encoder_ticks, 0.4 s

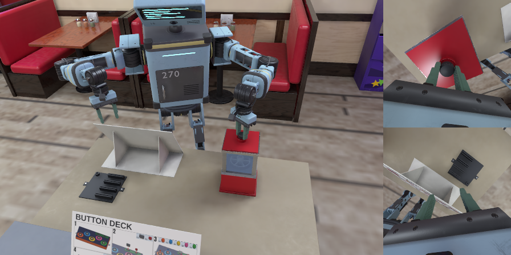R joints 92 80 -69 124 92 -91 19, 375 -372 347, 15 8 -99, 41 -91 -1, 60. L joints 99 31 -84 75 86 -93 -21, 566 212 299, 1 0 -100, -90 -44 0, 33. Torso joints 499. Base. Camera 1537 -127 1074, -81 10 -58, 15 99 -5
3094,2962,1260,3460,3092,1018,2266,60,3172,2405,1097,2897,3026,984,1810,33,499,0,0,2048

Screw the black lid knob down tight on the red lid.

3094,2961,1260,3461,3092,1017,2267,60,3179,2408,1086,2897,3033,985,1243,23,500,0,0,2048
